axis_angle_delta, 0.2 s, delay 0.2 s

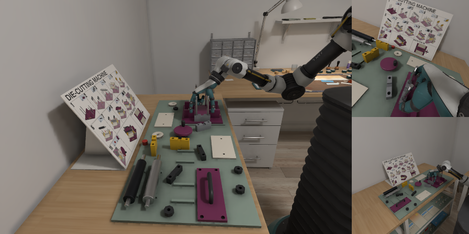R 533 -319 72, 7 35 -93, 99 -17 1, 54, tips 15 0 124, 15 94 125, 6 44 75, -10 41 65, -22 39 58. Base. Camera 711 512 455, -7 -90 -44, -99 10 -4

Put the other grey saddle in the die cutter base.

position: 0.0 0.0 4.0; rotation: 0.47 0.87 0.13 0.1; gripper: 5.3; thumb: 0.0 0.0 0.0; index: 0.0 0.0 0.0; middle: 0.0 0.0 0.1; ring: 0.0 -0.1 0.1; little: 0.1 0.0 0.1
base: 0.0 0.0 0.0
